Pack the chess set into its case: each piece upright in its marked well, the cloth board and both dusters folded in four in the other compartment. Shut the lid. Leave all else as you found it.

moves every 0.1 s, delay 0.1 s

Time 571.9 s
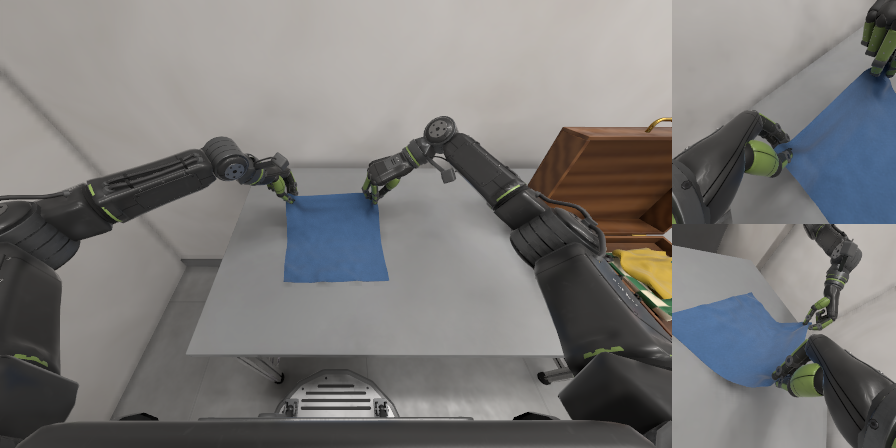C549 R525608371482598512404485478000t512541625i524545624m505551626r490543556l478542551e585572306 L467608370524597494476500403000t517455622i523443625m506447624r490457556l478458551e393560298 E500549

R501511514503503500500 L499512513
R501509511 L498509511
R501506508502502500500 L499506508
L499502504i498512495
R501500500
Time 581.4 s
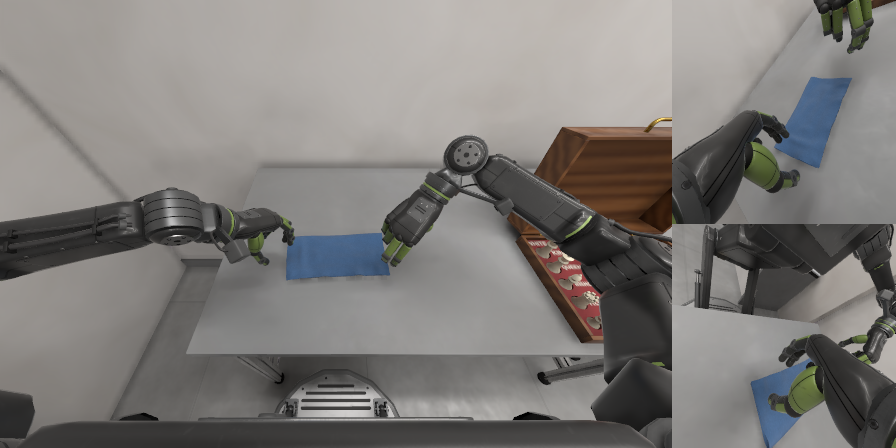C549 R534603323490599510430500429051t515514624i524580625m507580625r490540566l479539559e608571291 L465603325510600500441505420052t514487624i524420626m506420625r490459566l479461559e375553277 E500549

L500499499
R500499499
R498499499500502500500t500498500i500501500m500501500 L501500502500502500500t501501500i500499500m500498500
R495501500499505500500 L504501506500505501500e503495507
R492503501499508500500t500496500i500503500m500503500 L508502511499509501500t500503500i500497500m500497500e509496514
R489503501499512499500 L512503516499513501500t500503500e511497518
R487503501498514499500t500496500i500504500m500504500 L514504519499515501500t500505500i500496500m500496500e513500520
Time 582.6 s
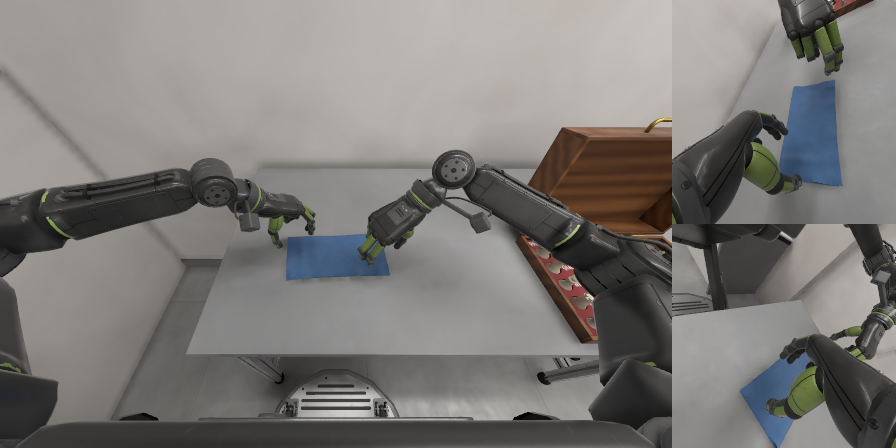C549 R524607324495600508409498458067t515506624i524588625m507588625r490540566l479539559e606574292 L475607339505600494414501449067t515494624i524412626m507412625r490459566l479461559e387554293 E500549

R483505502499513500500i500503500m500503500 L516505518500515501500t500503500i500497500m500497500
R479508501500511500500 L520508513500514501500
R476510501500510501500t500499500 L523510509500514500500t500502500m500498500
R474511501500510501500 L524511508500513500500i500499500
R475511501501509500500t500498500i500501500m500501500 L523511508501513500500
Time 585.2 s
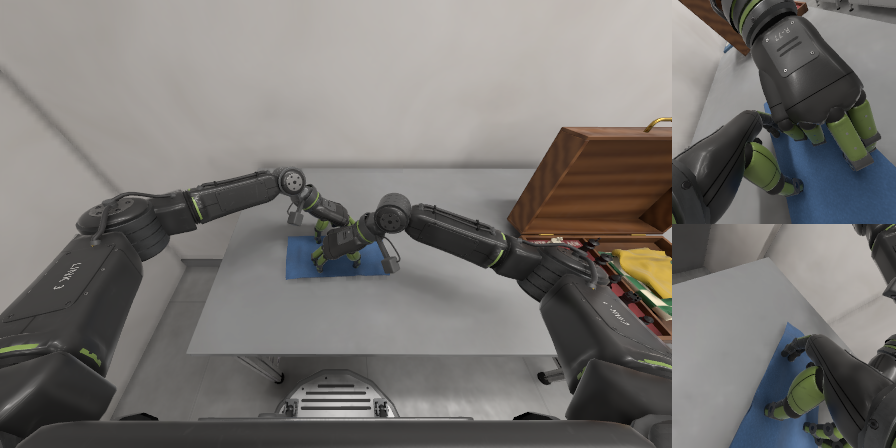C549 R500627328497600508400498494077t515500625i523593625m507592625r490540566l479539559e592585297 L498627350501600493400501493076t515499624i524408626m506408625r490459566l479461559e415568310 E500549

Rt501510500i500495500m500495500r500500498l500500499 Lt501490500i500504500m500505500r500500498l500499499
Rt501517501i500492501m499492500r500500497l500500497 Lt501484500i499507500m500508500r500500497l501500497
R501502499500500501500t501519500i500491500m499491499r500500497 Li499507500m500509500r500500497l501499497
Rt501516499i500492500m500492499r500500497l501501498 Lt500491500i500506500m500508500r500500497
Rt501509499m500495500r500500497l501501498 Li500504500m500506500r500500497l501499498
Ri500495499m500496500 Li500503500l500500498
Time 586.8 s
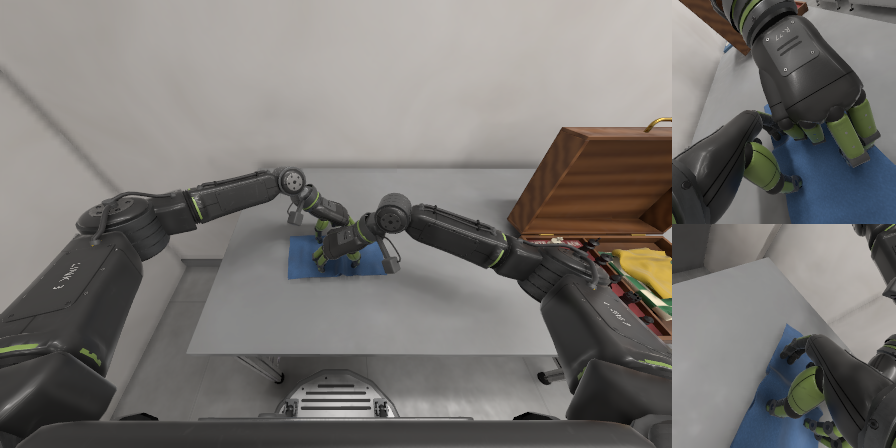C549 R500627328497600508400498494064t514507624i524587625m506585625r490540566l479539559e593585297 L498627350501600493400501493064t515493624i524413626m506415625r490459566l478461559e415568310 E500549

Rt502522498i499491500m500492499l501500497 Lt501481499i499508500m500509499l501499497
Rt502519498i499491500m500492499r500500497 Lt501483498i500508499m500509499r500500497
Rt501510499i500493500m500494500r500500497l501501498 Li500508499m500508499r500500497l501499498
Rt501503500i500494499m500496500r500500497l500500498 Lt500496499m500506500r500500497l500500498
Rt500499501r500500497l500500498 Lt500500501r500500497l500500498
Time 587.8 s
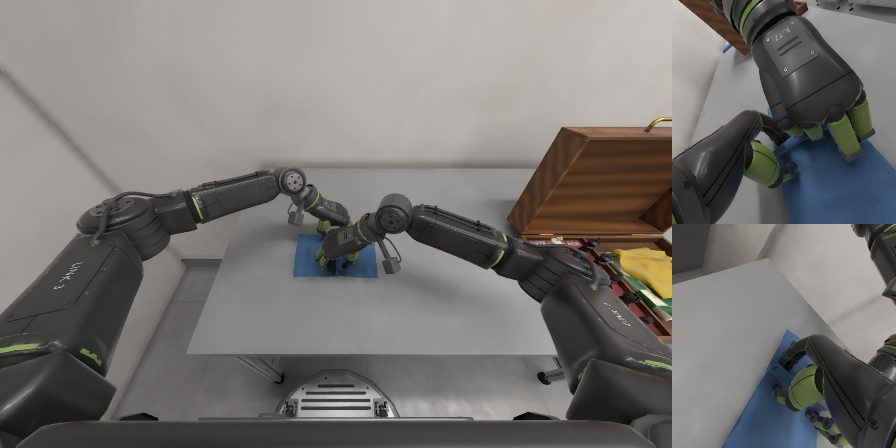C549 R500627328496600508400497494036t515525624i523576625m506576625r490541561l479540556e593585297 L498627350501600493400500493038t515478624i523424625m506427624r490459561l478460555e415568310 E500549

Rt501487501i501505500r500500504l500500502 Lt500510500i501495500m500492501l500500502
Rt501489500r500500502l500500502 Lt500508500i501496500m500494501r500500502l500500502
Rt501491500r500500502 Lt500506500m500495501r500500501
Rt501493500
Rt501504501i499499500m500499500 Lt500495500i500502500m500500501l501501501
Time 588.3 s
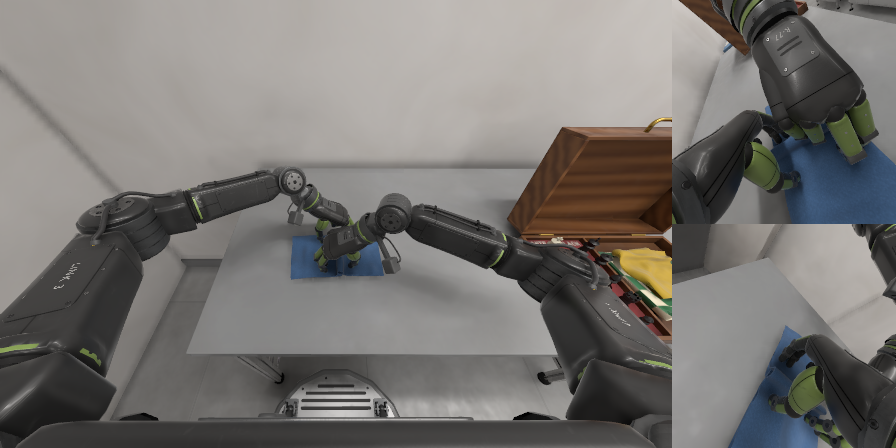C549 R500627328497600508400497494053t514512624i524580625m506579625r490541566l478539559e593585297 L498627350501600493400500493054t515489624i524419626m506420625r490459566l478460558e415568310 E500549

Rt501512500i499495500m500496499r500500498l501500499 Lt501487499i499506500m500504500r500500498l501501500
Rt502519498i499492499m500493498r500500497l501501497 Lt501480498i499509499m500507499r500500497l501500498
Rt502519497i500492499m500493498 Lt501482497i499508499m500508499
Rt502514497i500493499m500493499r500500497l501500498 Lt501488498i500507499m500508499r500500497l501500497
Rt500504499i500496500m500496500r500500497l500500498 Lt500497500m500505500r500500497l500500498
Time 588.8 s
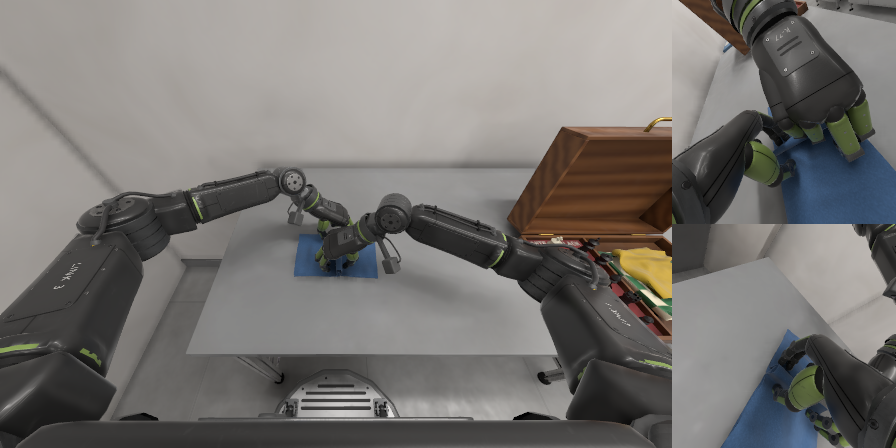C549 R500628328496600508400497494024t516532622i523572624m506571623r490541563l479540556e593585297 L498628350501600492400500493023t516467622i523429625m506429624r490460563l479461556e415568309 E500549

Rt500498501m500498501l500500498 Lt499515503i501495501m500495502r500500502l500500503
Rt499496502r500500497l500500498 Lm500492502r500500505
Rt500496502m500500501r500500499 Lt499511501i500495501m500494502l500500504
Rt500494502i500501501m500502501r500500502l500500502 Lt499506501m500496502
Rt500490502i501503501m500504501r500498503l500500503 Lt500504500
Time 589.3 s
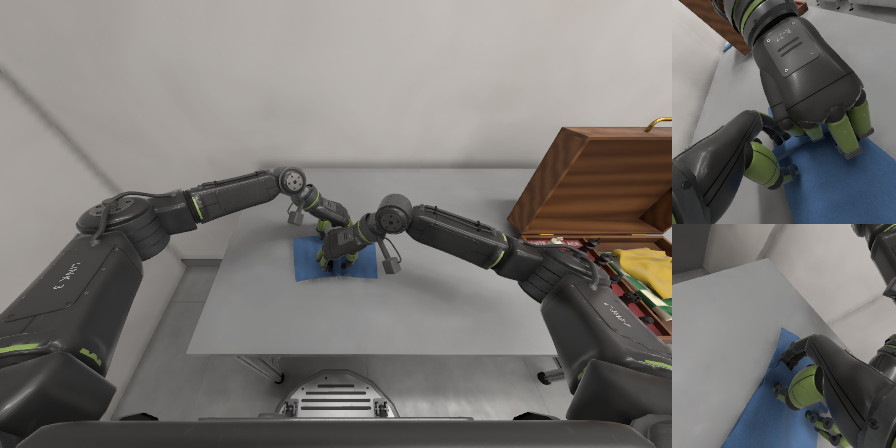C549 R500628328496600508400497494024t515531623i523570625m506570625r491540560l479540554e593585297 L498627350501600493400500493039t515480624i524425625m506426625r490460566l479461560e415568310 E500549

Rt500489502r499500505l500499503
Rt500490501i501503500l500500502 Lt500502500i500501500m500498501
Rt500491501i500503500r500501503l500500502 Lt500499500m500499501
Rt500491500 Lt500493500i500503500m500502500r500500499l500500499
Rt501492501l500500502 Lt501488498i500505499m500505499r500500497l500500497
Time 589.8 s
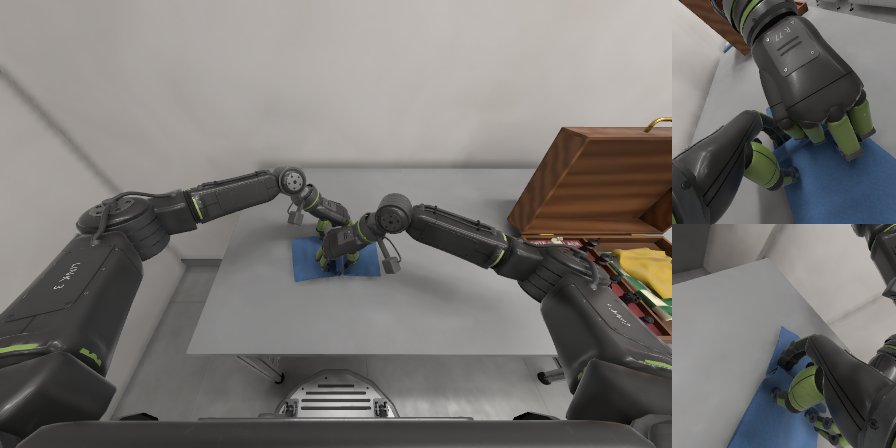C549 R500627328496600508400497494036t514522624i524574625m506573625r490540566l478539558e593585297 L498627350501600493400501493039t515480624i524426626m506427625r490460566l479461560e415568310 E500549

Rt501502500i500499500m500499500 Lt501483497i499508499m500508498
Rt501511499i500496500m500496499r500500498l501500499 Lt501486497i499508499m500508499r500500497l501500497
Rt502517497i499493499m500493498r500500497l501500497 Lt500493499r500500497
Rt502517497i499493499m500493498r500500497 Lt500500501i500503500l501499498
Rt501512497i499493499m500494499r500500497l501500497 Lt500503501i501500500m500500501l500500499
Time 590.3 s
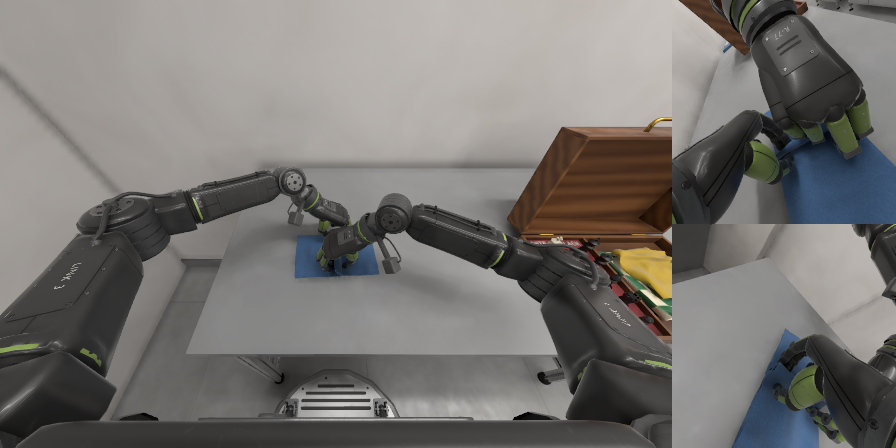C549 R500628328496600508400497493017t516535622i523568624m506566623r490540563l479539557e593585297 L498628350501600492400500493013t516464622i523435624m506436623r491460561l479460555e415568309 E500549

Rt500505499r500500497 Lt499506501i501498500m500497501r499500501l500500501
Rt500500501i500497500r500500497l500500498 Lt499509502i501496501m500495502r499499503l500500503
Rt500496502i501499501m500500501r500500497l500500498 Lt499509502r500500504l500500503
Rt500495502l500500498 Lt499508502i500497501m500495502r500500502
Rr499501498l500501499 Lt500507501i500497500m500495501r500500502l500500502
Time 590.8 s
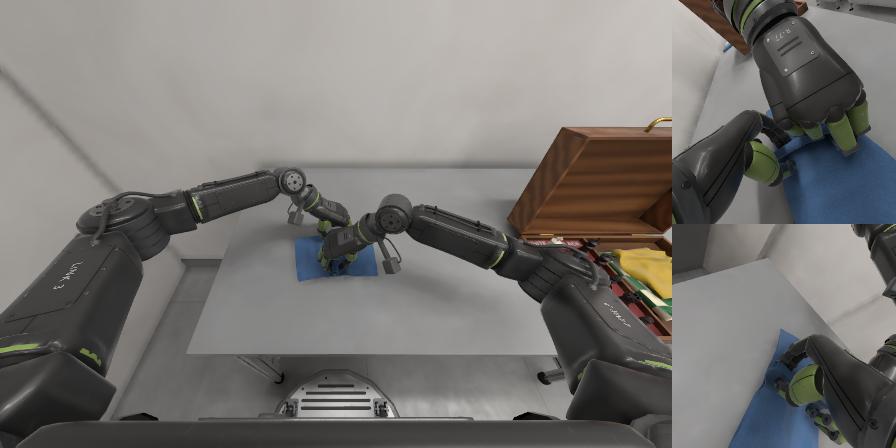C549 R500628328496600508400496494012t516537622i523564625m506563624r491540559l479540553e593585297 L498627350501600493400500493025t515473624i524432625m506433625r490460565l479460558e415568310 E500549

Rt499496501r499501500 Lt500503501i500500501m500498502
Rt499495501i500501500m500502501r500500503l500500503 Li500502500m500499501r500500501l500501501
Rt499492501i500502500m500503501r500499504 Lt500496499m500501500
Rt500492502m500503501r500500506 Lt501489498i499504499m500504499r500500498l501500498
Rt500496502i501500501m500500501r500501504l500499504 Lt501484496i499506498m500507498r500500497
Rt500501500i500501500m500498499r500500503 Lt501485496i499507498m500506498r500500497l501499497
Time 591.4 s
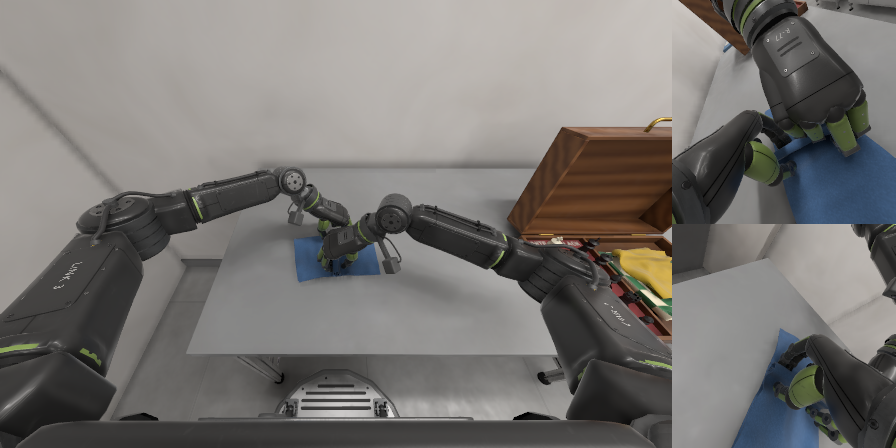C549 R500627328496600508400497494020t515531623i523565625m506566625r490540564l479540556e593585297 L498628350501600493400500493018t516468623i523434625m506435624r490459565l479461558e415568310 E500549

Rt501507498i500497499m500495498r500500499l501500501 Lt501490497m500505499r500500497
Rt501510497i499495499m500494498r500500497l501501497 Lt500496499m500502500r500500497l500500498
Rt501507498i500496499m500496499 Lt500501501i500500501m500501501r500500497l500500498
Rt500503500i500498500m500499500r500500497 Lt500503501m500500501r500500497l500500498
Rt500499501i500500501r500500497l500500498 Lt500504502i501499501m500499501l500499498
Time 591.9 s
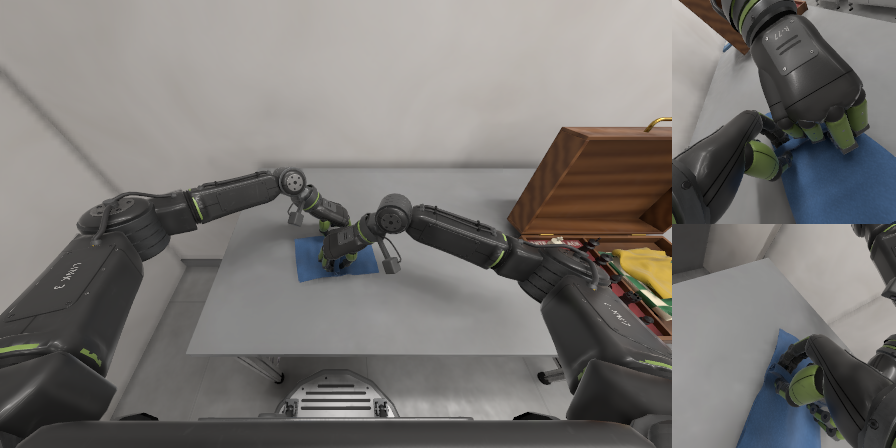C549 R500628328496600508400497494008t516538622i523562624m506560623r490540563l479540556e593585297 L498628350501600493400500493005t516459621i523439624m506440623r490460560l479460555e415568309 E500549

Rt500498501m500501501l500500498 Lr500499498
Rt500497501r500501498l500501498 Lt499503501m500499501r500498500
Rl500501500 Lr500499501l500500501
Rr500501500l500500501 Lr500500502l500501502
Rr500500501 L499501499500500501500t500502501r500501502
Rt500498501r500500502l500499502 L499501500500500502500t500503501i500498501r500500502l501500502
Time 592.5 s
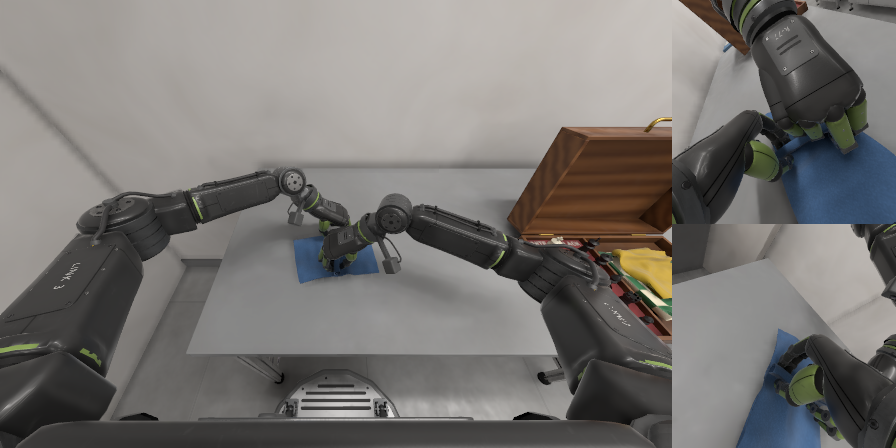C549 R500627328496600508400497494010t515537623i523562625m506562625r490541560l478540554e593585297 L498628350501600493400500493009t515463623i523439624m506440624r490459560l478460555e415568310 E500549

Rt500497501r500500502 L499500500499501504500m500498501r500500502l501500502
Ri500501500r500500502l501500502 L499500500499501506500t499504501r500500502l500500502
Rr500499502 L500500499500501507500t499507501i500496500m500495501r500500502
L500500499500501507500t500504500i500499500m500498501r500500502l500500502
Rt500497501r500500501l500499501 L499499500500501507500t500505500i500495500m500494501r500500502
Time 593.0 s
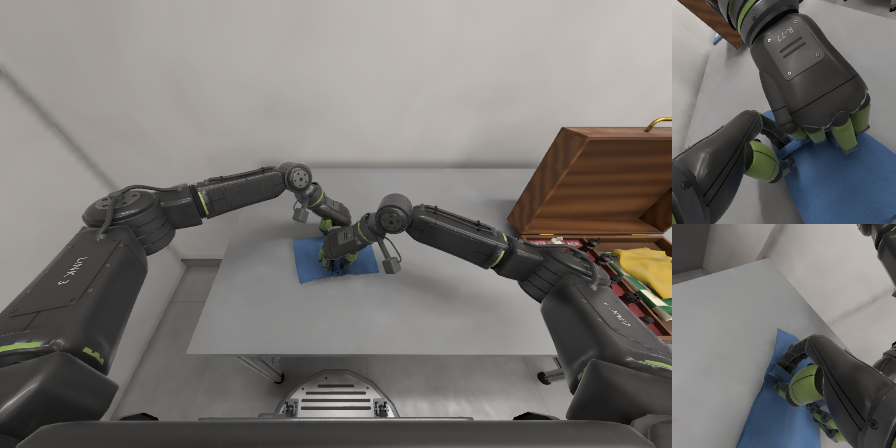C549 R500627328496600508400497494011t515536623i523562625m506562625r490540563l479540557e593585297 L498627350491599492401491495018t515470624i523437625m506437624r490459564l478460558e419565312 E500549

Rm500501501 L499499500500501507500t500502500i500497500m500496501e510490505
Rr500500501 L499499499499500506500t500504500i500495500m500493501r500501501l500501501
Rl500500501 L499499499499500506500t500502500i501496501r500501501
Lt500504501i501494501m500492502
L498500499t500502500
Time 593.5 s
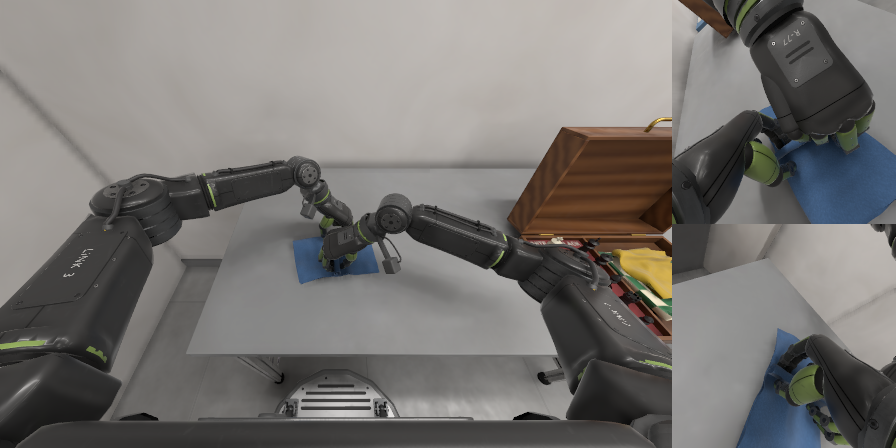C549 R500627328496600508400497494011t515536623i523562625m506563626r491540564l479539558e593585297 L497627350481598491402481496027t515474624i524432625m506432625r490460566l478461559e423561313 E500549

L497500499t500504500i500493500m500491501
L497500499t500501500i500495501m500493502
Lt500504500i500493500m500491501
L498501499t500502500i500495500
L497501499t500504500i500493500m500491501
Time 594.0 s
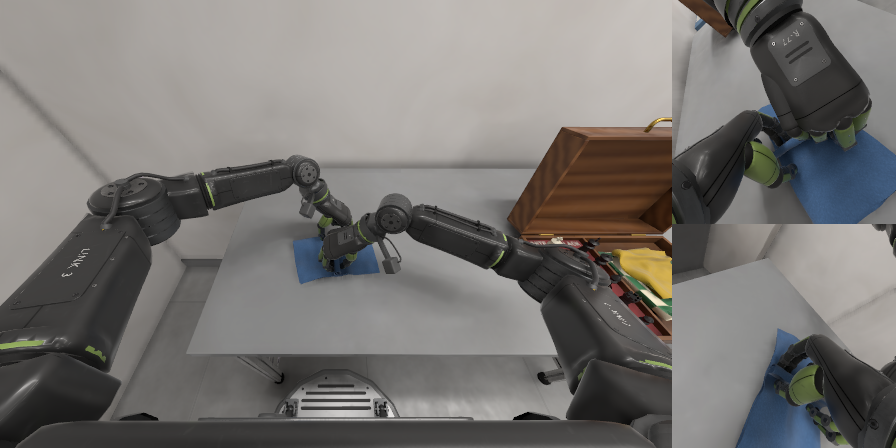C549 R500627328496600508400497494011t515536623i523562625m506563626r491540564l479539558e593585297 L496626350481598491402481496039t515478624i524424625m506425625r490460566l478461559e422561313 E500549

L497501499i500496500
L498501499t501504500i500496500m500492501
L499501499
L499501499
Li499500500m500496501
